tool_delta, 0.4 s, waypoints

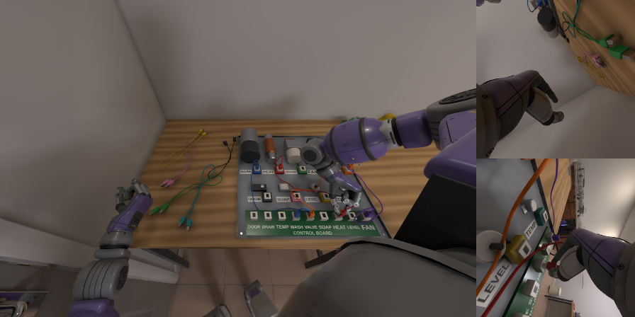R 345 513 206, -2 68 -73, 99 -6 -9, 3, tips 14 33 124, 16 57 126, 6 44 66, -10 42 59. L -322 410 237, -65 -4 76, -76 5 -65, 12, tips 15 -27 124, 15 -66 125, 6 -43 74, -10 -40 66. Base. Head -28 50. Camera 1410, 0 76 64, 100 0 0

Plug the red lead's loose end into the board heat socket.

R504498504504500504497t503516495i503482493m500501497r500501498 L500500500t500500500i500500501m500501499r500500500 B500500500
